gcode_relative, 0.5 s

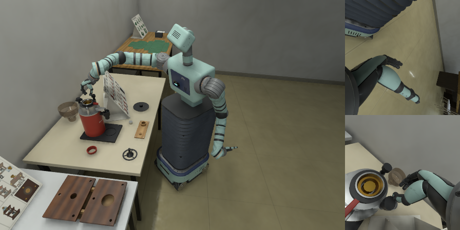R 638 -288 994, 0 0 -100, 64 -77 0, 25, tips 20 27 102, 17 64 105, 3 64 105. L -130 396 583, -89 44 7, 31 49 82, 81, tips 13 10 103, 18 -89 104, 3 -90 105. Base. Camera 882 800 1633, -52 -59 -62, -77 63 5

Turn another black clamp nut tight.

T1 G91 G1 X-0.9 Y20.3 Z-0.4 A0.0 B0.0 C0.0 S40.0
T1 M100 (thumb) -4.6 -9.0 -0.1
T2 G91 G1 X-0.1 Y0.0 Z0.0
